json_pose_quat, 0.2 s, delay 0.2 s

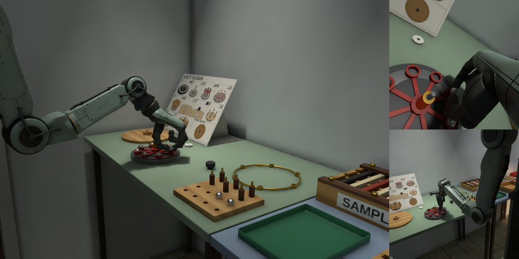R 608 -15 35, 2 -2 -100, 93 -36 3, 6, tips 22 37 128, 25 70 130, 8 54 76, -13 52 67. Base. Camera -20 -947 380, 60 77 -23, 79 -62 1
{"arm": {"position": [0.608, -0.015, 0.035], "rotation": [0.015, 0.825, 0.564, 0.005], "gripper": 0.006, "thumb": [0.022, 0.037, 0.128], "index": [0.025, 0.070, 0.130], "middle": [0.008, 0.054, 0.076], "ring": [-0.013, 0.052, 0.067]}, "base": [0.000, 0.000, 0.000]}

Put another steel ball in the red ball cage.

{"arm": {"position": [0.608, -0.015, 0.027], "rotation": [0.014, 0.825, 0.564, 0.008], "gripper": 0.000, "thumb": [0.023, 0.041, 0.127], "index": [0.025, 0.066, 0.128]}}
